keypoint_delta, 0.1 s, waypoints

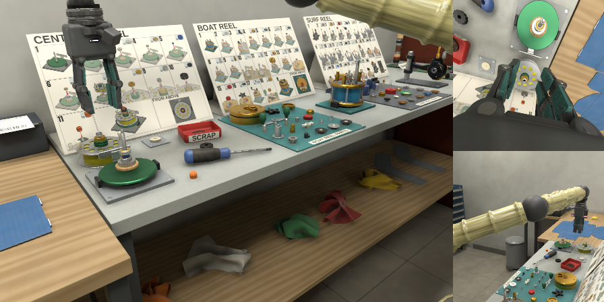R -260 169 675, 0 100 -1, -80 0 -60, 43. Base. Camera 313, -1 39 92, 100 3 0

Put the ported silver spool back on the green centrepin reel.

R470551537498500503499500503 B500500500
